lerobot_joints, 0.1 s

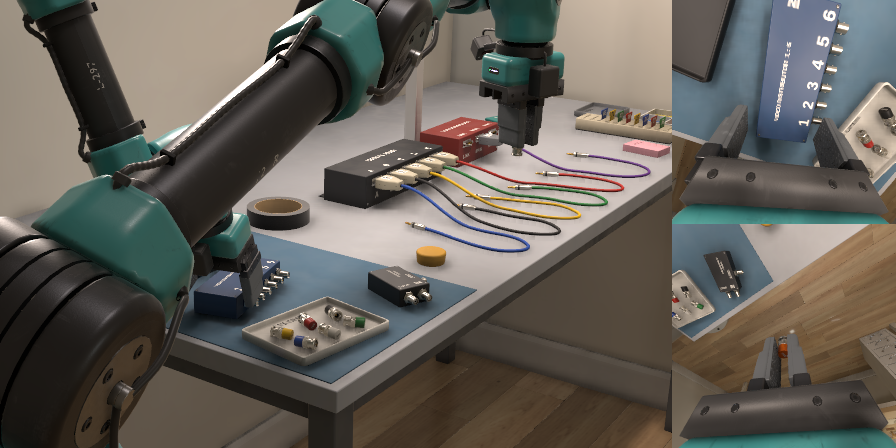R joints -8 70 28 -20 85 -55, 851 -207 221, 0 0 -100, 91 -42 0, 12. L joints -10 51 124 -113 28 128, 602 82 38, 34 6 -94, 19 -98 0, 82. Camera -427 -697 563, 81 48 -33, 51 -86 1
{"right_j1.pos": -8.3, "right_j2.pos": 70.0, "right_j3.pos": 27.5, "right_j4.pos": -19.9, "right_j5.pos": 85.5, "right_j6.pos": -54.6, "right_grip.pos": 13, "left_j1.pos": -9.5, "left_j2.pos": 50.6, "left_j3.pos": 123.6, "left_j4.pos": -112.9, "left_j5.pos": 28.0, "left_j6.pos": 128.5, "left_grip.pos": 87}

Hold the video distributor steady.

{"right_j1.pos": -8.3, "right_j2.pos": 70.0, "right_j3.pos": 27.6, "right_j4.pos": -19.9, "right_j5.pos": 85.5, "right_j6.pos": -54.6, "right_grip.pos": 0, "left_j1.pos": -9.3, "left_j2.pos": 51.0, "left_j3.pos": 123.5, "left_j4.pos": -113.8, "left_j5.pos": 28.0, "left_j6.pos": 129.2, "left_grip.pos": 87}
